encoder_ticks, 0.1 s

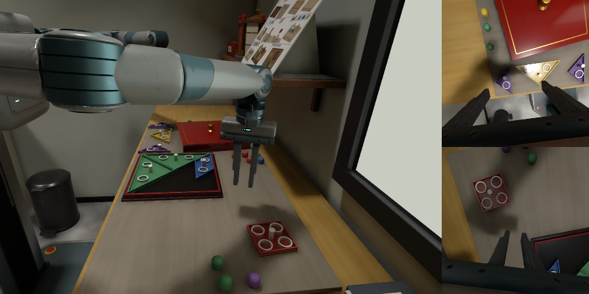R joints 91 30 -98 70 -86 84 -31, 738 -241 901, -1 0 -100, -94 34 1, 28. L joints 97 73 -91 123 -86 93 -129, 469 401 970, 0 0 -100, 0 -100 0, 128. Torso joints 677. Base. Camera 597 -801 1247, 12 91 -40, 99 -12 4
3088,2394,934,2845,1066,3002,1698,28,3149,2878,1008,3453,1073,3107,577,128,677,0,0,2048

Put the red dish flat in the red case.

3078,2417,940,2726,1067,3003,1557,28,3149,2878,1008,3453,1073,3107,577,128,677,0,0,2048
